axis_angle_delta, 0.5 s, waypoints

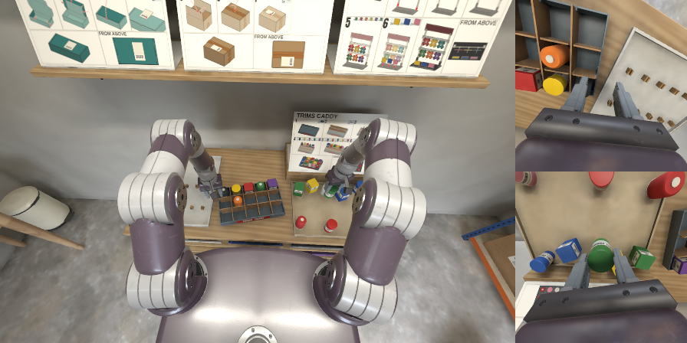R 474 -311 975, 0 0 -100, -21 98 0, 43. L 444 218 936, -2 0 -100, -21 98 0, 48. Base. Camera 15 3 1755, 57 2 -82, 4 -100 0

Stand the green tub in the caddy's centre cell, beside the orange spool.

right position: -0.8 20.1 0.2; rotation: 0.99 0.08 0.10 0.1; gripper: 3.3
left position: 0.0 1.7 -0.1; rotation: 0.77 0.61 0.16 0.2
base: 0.0 0.0 0.0
